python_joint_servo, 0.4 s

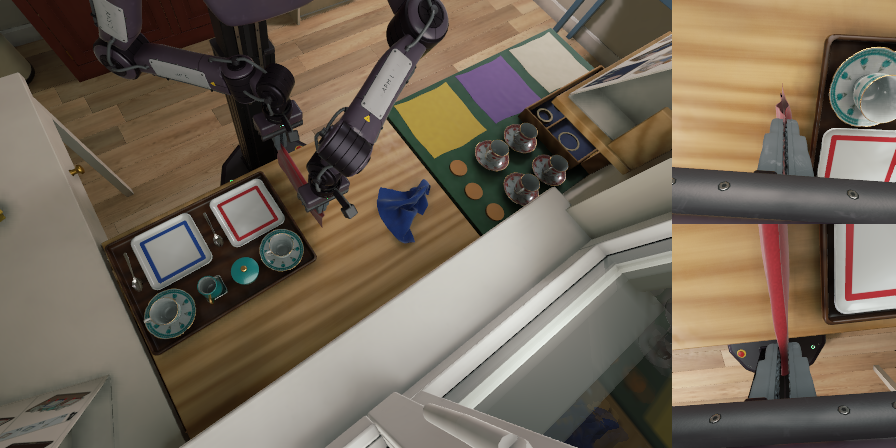R joints -22 18 -37 129 0 -100 41, 252 -74 140, 0 0 -100, -2 -100 0, 8. L joints 69 -4 -89 59 -81 -20 150, 465 -78 139, 0 0 -100, -3 -100 0, 2. Torso joints 856. Base. Camera 713 -294 886, -24 28 -93, 54 84 12
right.servo_j([-0.385, 0.309, -0.644, 2.246, 0.005, -1.754, 0.718])
right.gripper.move(0.008)
left.servo_j([1.196, -0.078, -1.547, 1.033, -1.413, -0.351, 2.623])
left.gripper.move(0.002)
torso.move(0.856)
base.move(0.000, 0.000, 0.000)

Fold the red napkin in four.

right.servo_j([-0.302, 0.330, -0.741, 2.181, 0.001, -1.758, 0.814])
right.gripper.move(0.000)
left.servo_j([1.206, -0.007, -1.608, 1.109, -1.343, -0.303, 2.629])
left.gripper.move(0.000)
